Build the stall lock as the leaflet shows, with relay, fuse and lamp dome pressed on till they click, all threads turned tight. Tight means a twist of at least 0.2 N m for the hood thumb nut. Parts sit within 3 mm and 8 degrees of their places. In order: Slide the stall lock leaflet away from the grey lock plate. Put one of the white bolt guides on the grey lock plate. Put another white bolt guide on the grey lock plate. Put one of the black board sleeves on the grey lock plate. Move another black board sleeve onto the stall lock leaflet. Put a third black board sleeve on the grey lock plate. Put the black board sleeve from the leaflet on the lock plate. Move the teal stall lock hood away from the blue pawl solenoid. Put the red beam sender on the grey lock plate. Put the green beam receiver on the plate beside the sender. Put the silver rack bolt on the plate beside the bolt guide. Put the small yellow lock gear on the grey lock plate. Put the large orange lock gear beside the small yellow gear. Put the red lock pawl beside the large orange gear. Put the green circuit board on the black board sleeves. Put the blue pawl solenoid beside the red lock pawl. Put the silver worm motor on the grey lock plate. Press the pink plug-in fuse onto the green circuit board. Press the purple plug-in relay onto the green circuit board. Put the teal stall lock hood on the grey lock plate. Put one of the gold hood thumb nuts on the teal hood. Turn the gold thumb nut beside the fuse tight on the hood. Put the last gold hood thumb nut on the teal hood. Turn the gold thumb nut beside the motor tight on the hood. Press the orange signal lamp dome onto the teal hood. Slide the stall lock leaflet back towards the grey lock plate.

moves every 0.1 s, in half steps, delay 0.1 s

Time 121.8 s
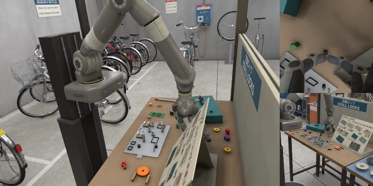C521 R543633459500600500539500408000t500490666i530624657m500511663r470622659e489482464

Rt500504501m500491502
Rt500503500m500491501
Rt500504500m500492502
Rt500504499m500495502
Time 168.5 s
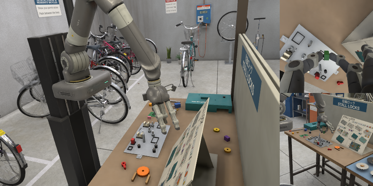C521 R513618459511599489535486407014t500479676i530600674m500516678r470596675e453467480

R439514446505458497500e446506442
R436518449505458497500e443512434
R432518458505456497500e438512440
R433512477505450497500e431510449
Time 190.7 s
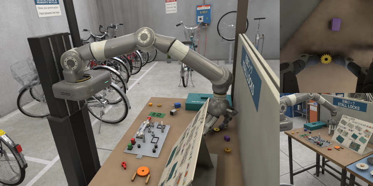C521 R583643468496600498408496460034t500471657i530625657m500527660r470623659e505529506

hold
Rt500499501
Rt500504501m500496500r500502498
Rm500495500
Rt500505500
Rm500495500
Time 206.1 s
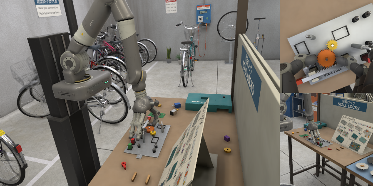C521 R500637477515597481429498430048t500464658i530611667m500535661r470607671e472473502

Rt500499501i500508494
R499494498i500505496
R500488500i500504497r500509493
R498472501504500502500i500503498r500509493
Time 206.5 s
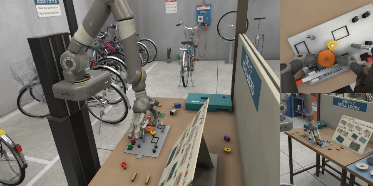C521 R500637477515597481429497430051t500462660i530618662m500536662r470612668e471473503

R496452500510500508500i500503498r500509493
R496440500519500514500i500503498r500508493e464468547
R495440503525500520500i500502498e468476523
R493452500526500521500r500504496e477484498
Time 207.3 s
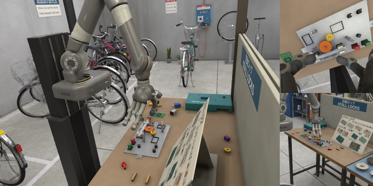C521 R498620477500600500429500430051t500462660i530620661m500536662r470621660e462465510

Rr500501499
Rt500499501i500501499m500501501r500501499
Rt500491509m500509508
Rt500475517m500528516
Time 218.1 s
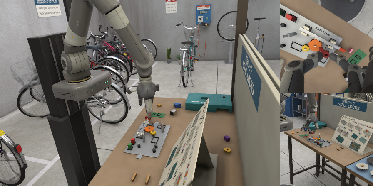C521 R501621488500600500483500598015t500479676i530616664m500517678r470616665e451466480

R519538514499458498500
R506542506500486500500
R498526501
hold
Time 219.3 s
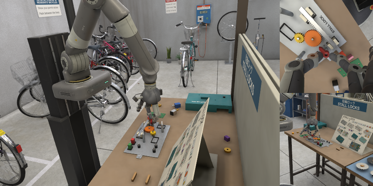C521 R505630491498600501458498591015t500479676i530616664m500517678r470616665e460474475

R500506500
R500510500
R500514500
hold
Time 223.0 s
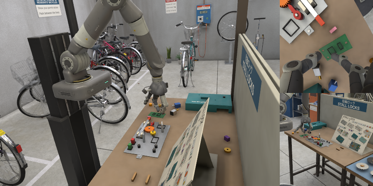C521 R518633519502600495454506588025t500475676i530625657m500523678r470619662e475477496

R499500498r500506494
Rt500505500m500495500
R500504500
R499508498t500505500m500495500
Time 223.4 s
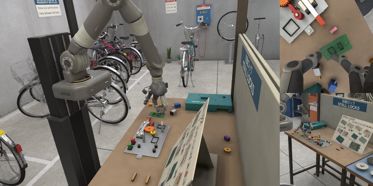C521 R518633518502600495453505588024t500476676i530625657m500522678r470618663e475477495

R499512498t500509497i500499501m500487495r500505496
R500512500t500501499i500500499m500498499r500506495
R500510500t500500501m500501500r500503497
R500510500t500498501m500505502r500504497
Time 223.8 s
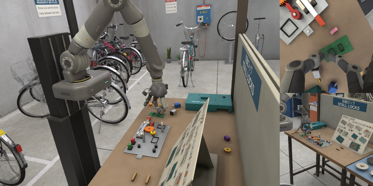C521 R518635518502600495453505588008t500482675i530623658m500513676r470622659e476479496

R500510500t500499501i500505496
R500508500i500505496m500501501
R499508498
R499510498i500502498
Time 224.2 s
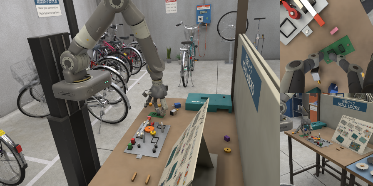C521 R518637518502600495453505588013t500481676i530624658m500517678r470624657e478480496

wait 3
R500502500
Rm500502501
R501502502
R505502511
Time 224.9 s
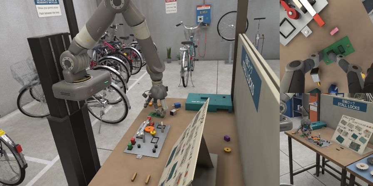C521 R517638518502600496453505588012t500481676i530625657m500516677r470625657e479481497

R510502522m500503501
R512502530m500504502
R512502530
R510502527
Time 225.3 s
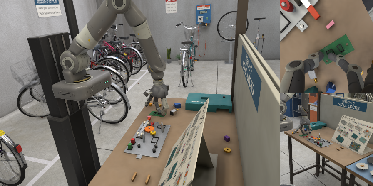C521 R520638523503600496453505588011t500481676i530625657m500515677r470625657e480482498

R507502522m500505502
R503496512
R502488503
R500474500
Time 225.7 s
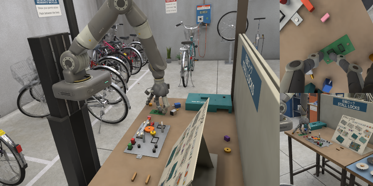C521 R521637527502600495453505588015t500481676i530625657m500519679r470625657e481482501

R497466499m500499499
R499478498m500497499
R500494500
hold
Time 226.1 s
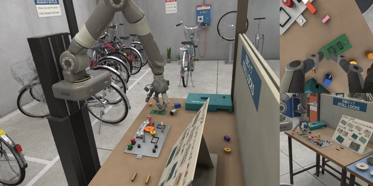C521 R521632526503600495453505588014t500481676i530625657m500518678r470625657e477479499

hold
R499484498504500502500
R501470497510500505500
R501476497
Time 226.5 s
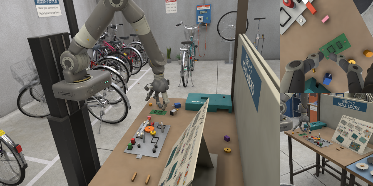C521 R521630527501600497453503588013t500481676i530625657m500517678r470625657e477478498

hold
hold
R501500502
Rt500499500m500501500
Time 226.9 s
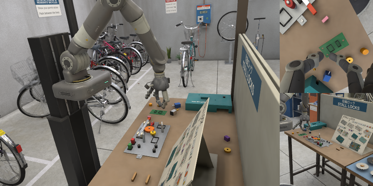C521 R521628527500600500453500588013t500481676i530625657m500517678r470625657e475478494

Rt500490504m500511503
Rt500466508m500534507
Rt500447505m500557503
Rt500439498m500561497
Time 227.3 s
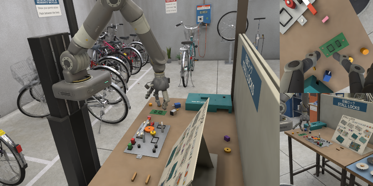C521 R521628527500600500453500588050t500464682i530625657m500537684r470625657e475478494

Rm500543493
Rt500475494
Rt500486495
hold
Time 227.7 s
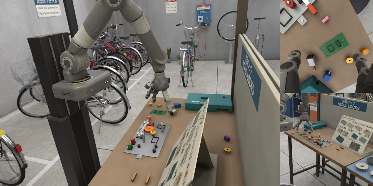C521 R521628527500600500453500588152t500414679i530625657m500589679r470625657e475478494

R500496500t500499498m500497500
R500472500t500509499m500488500
R500444500t500510499
R499414498t500510499m500490499
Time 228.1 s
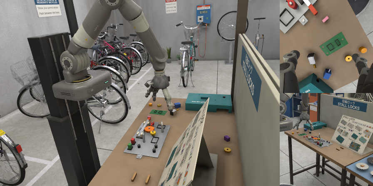C521 R521624527500600500453500588143t500415677i530625657m500582679r470625657e473476494

R498396501t500508499m500490499
R502390506t500507500m500489500
R506398513499504503500t500506500m500488500
R515432531499516506500t500507500m500488500
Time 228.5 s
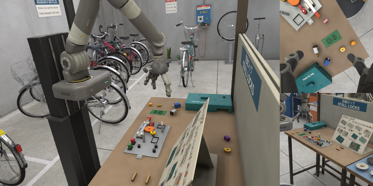C521 R521601527501600500453501588121t500425676i530625657m500569678r470625657e458466494

R523468547499532510500t500507499m500488500
R519492540499558517500t500508499m500488500
R505500523498582523500t500508499m500488500
R490500507502592525500t500509500m500488497
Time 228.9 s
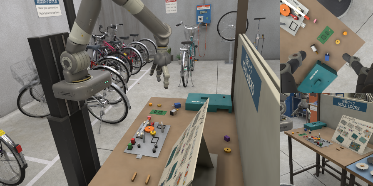C521 R524595535491600500486498599099t500433676i530625657m500554678r470625657e459465498

R480502494506588524500t500509500m500488491
R469512482507560515500t500510500m500487485
R462528475504530507500t500510500m500489485
R468564480502512503500t500510500m500496493
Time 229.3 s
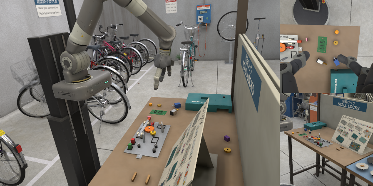C521 R519597534480597512540497592072t500443676i530625657m500537667r470625657e462467497

R484598489t500511494m500497496
R497614495t500512489
R499614498t500512485
R497600499t500510489m500499499
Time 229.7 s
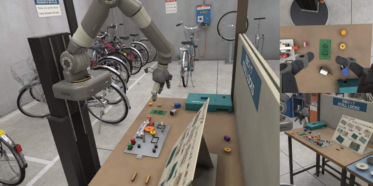C521 R516618531478597513543497590053t500457669i530625657m500533660r470625657e471474493

R499586498t500509497i500497503m500490496r500497503
R500568500t500497503i500500499m500501500r500500501
R500550500t500499499m500502501
R500524500t500500496i500501499m500504501r500501499
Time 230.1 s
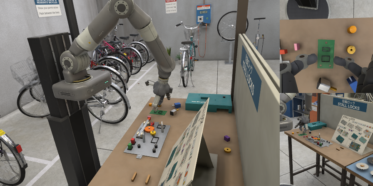C521 R515636531479597513542497591043t500463663i530623659m500529659r470624658e482486493

R500506500t500502496i500505496m500502501
Rt500501497i500505496m500501500
Ri500502498r500502498
R500502500t500498501m500503502
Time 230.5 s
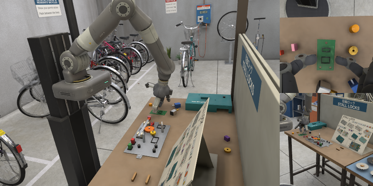C521 R515638531479597513542497591045t500465658i530625656m500533660r470623659e484488493

R500512500498500501500i500500499m500503502
R500522500497498502500i500503497r500503497
R500526500
R499524498
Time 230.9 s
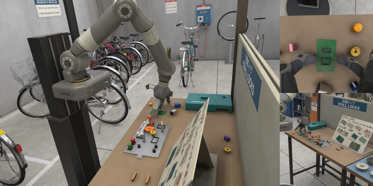C521 R515641531478597511541499591049t500463659i530621660m500535662r470623659e486490494

R499512498
Rt500499501r500502498
R500506500498500501500
hold
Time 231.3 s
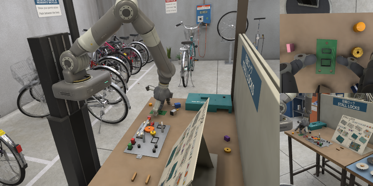C521 R515643531479597511541499591049t500463659i530623659m500536661r470623658e487492494

Rt500498502r500503497
Rt500503500i500502498m500496499r500502498
Rt500504499m500495499
hold
Rm500496499
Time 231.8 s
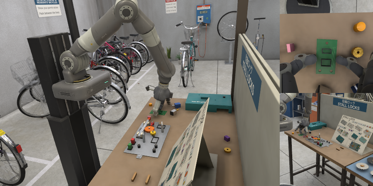C521 R515643531479597511541499591045t500464658i530622660m500533661r470624658e487492495

Rt500499500r500501499
Rt500501500i500499501m500494498r500497502
Ri500495504r500493506
Ri500493505r500491507
Rt500502499i500493505r500491507
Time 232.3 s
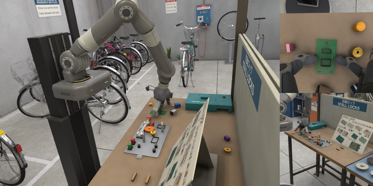C521 R516643531479597511541498591045t500464658i530618663m500532661r470622660e487492494

Rt500503499i500492505r500491507
Ri500492505r500492507
R495502496i500492505
R495500496i500492505r500492506
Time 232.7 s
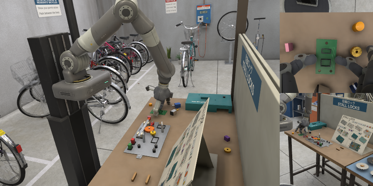C521 R516643532480597512541497591045t500464658i530609669m500532660r470619662e487491494

R496496498i500493504
R497492499
R497488499
R499486498i500498501r500493505
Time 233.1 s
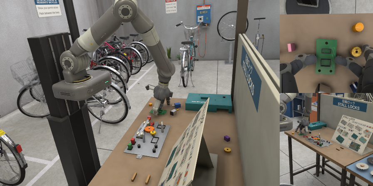C521 R515641531479597512541498591045t500464658i530601673m500532660r470615665e486491494

R500490500r500494504
hold
Rr500497502
Rr500497502
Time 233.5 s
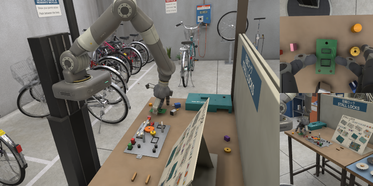C521 R515640531478597511541499591045t500464658i530600674m500532660r470608670e486489495

R499496498
R499472498
R499444498
R497422495
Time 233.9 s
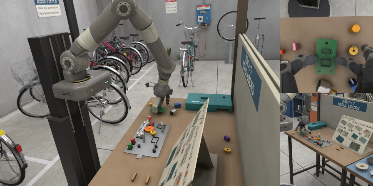C521 R515635531478597511541499591045t500464658i530600674m500532660r470606671e484488494

R493416485
R480436454
R465464420500498500500
R456486400
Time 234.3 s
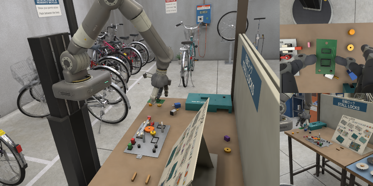C521 R512620524479597510541499591045t500464658i530600674m500532660r470606671e473476492

R455496393501498502500
R452500393501496502500
R454502392
R455500391500498500500
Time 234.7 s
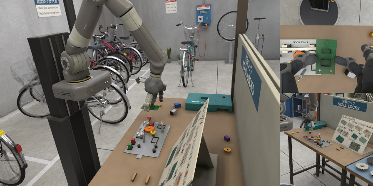C521 R502619501479597511539498592045t500464658i530600674m500532660r470606671e462472483

R457500390
R462500389500498500500
R468500387500496500500
R483500385
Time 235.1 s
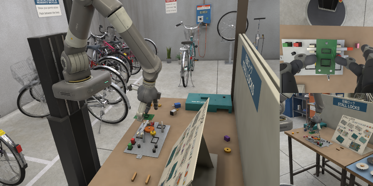C521 R494619476479597512537497593045t500464658i530600674m500532660r470606671e453471473

R497502385498498501500
R508508387499498503500
R515518398
R512542430500498500500
